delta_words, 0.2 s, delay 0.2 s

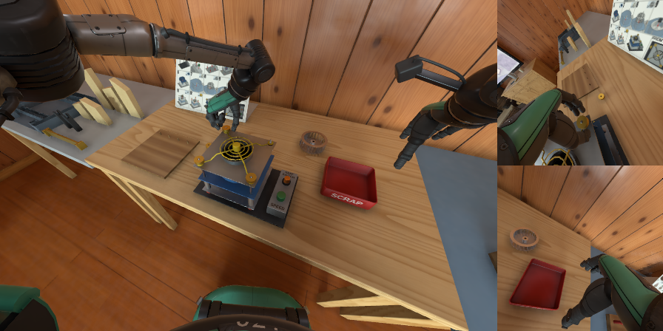R 348 260 275, 0 100 0, 63 0 78, 96, tips 15 -12 123, 21 106 124, 4 106 125, -13 107 122, -28 104 102. L -74 314 440, 0 100 1, 95 0 -30, 34, tips 15 -23 124, 24 -71 125, 7 -72 125, -10 -41 62, -21 -39 57. Base. Head 4 41. Camera 481, -1 75 66, 100 1 0

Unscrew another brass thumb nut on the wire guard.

R right 0 L up 1 cw 51 tipleft 1 close 1t500500500i500500500m500502500r500500503l500500502 B500500500
